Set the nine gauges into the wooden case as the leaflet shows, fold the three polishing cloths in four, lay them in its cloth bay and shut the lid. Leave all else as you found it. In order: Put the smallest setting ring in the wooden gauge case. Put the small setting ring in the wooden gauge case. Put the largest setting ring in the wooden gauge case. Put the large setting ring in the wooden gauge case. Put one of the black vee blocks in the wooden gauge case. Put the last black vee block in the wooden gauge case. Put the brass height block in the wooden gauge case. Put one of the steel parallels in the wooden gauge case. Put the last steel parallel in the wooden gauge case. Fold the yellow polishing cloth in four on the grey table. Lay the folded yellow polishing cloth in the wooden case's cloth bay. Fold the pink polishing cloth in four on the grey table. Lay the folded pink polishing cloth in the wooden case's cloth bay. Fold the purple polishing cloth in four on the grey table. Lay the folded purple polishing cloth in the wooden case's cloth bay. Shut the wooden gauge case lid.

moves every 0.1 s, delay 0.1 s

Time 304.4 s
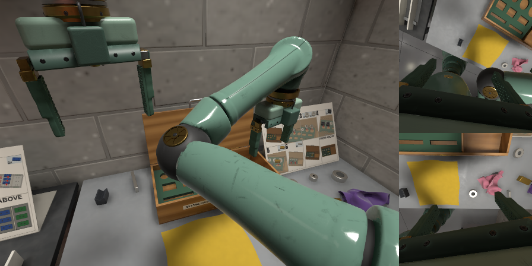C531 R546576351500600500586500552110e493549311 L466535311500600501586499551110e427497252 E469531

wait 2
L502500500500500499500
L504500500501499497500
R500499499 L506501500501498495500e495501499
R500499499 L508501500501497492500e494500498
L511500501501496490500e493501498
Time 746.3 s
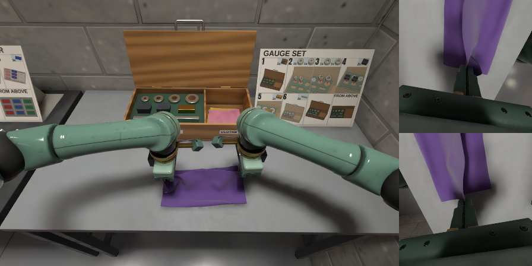C550 R531637319501600499494501600002e593584283 L477638319500600500496500400002e410574294 E500550

R499518512 L499517513
R499517510 L499517511
R499517508 L500517509
R500516507 L500516507
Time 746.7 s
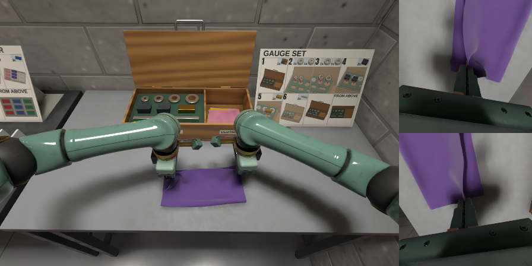C550 R530645325501600499494501600002e589587283 L477645324500600500496500400002e413577293 E500550

R500510504 L499510504
hold
L500499500
hold
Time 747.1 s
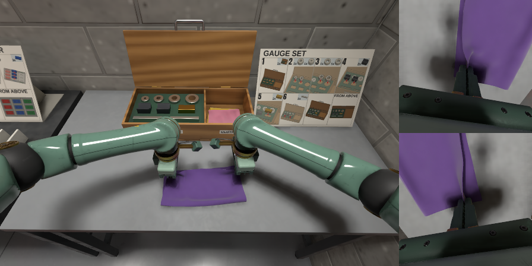C550 R530648326501600500494500600002e588588283 L477649326500600501497501400002e414579292 E500550

hold
R500501503500500500524 L499501502500500500524
R500502506 L498502505
R499502507 L498503506
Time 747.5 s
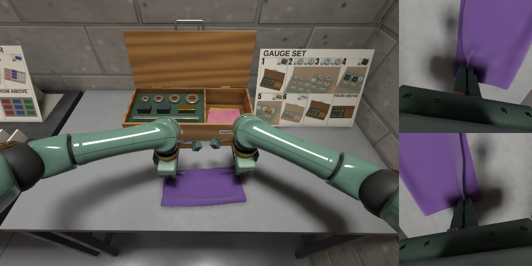C550 R530649327501600500494500600026e587589283 L477649326500600501496501400020e414579293 E500550

R500501507 L498502507
R499501509 L498501510
R499500512 L497500513
R499500514 L497500514
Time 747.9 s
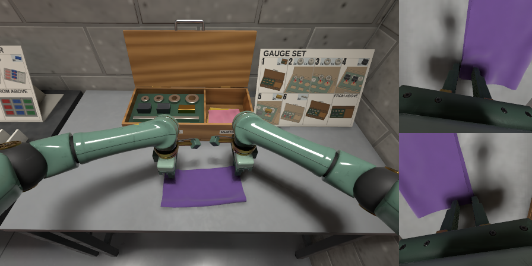C550 R530650331501600500494500600026e585588284 L476650330500600501496501400026e415579293 E500550

R499500514 L497500515
R499500513 L497500514
R500498513 L496499513
R502489510 L495489509
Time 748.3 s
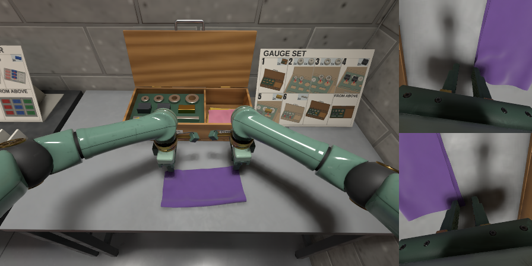C550 R530650336501600500494500600026e581587287 L475650336500600500496500400026e418578294 E500550

R504478506 L494478505
R505472503 L493471503
R506471500 L492471501
R511471488 L487471494
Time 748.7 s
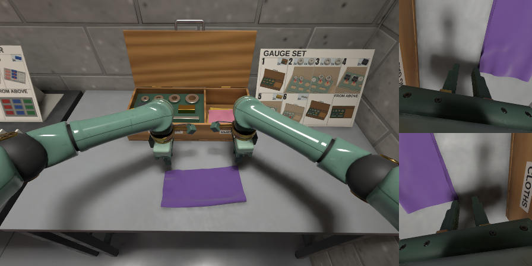C550 R531641339501600500494500600026e584583289 L472641339500600501497501400026e413573296 E500550

R516470476 L482471484
R520470469 L478470479
R519472469 L479472480
R512483480 L487483488
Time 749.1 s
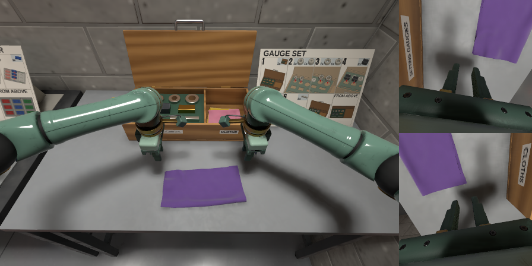C550 R538629330501600501494499600026e598577285 L464629333500600502497502400026e401566293 E500550

R504494492 L495494495
hold
R500500500
hold
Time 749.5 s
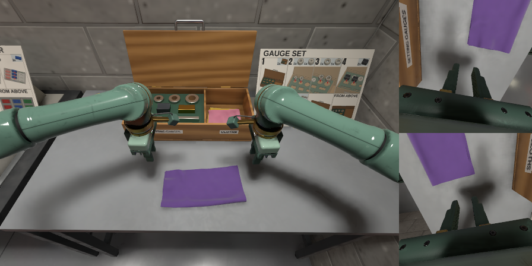C550 R540626326501600500494500600026e600576285 L462626331500600501497501400026e400565292 E500550

hold
R494502493500506502518e500506497 L506502501499506499518
R489503486501512503500e501508494 L511504503499511498500
R486504482502515503500 L514504503499514497500
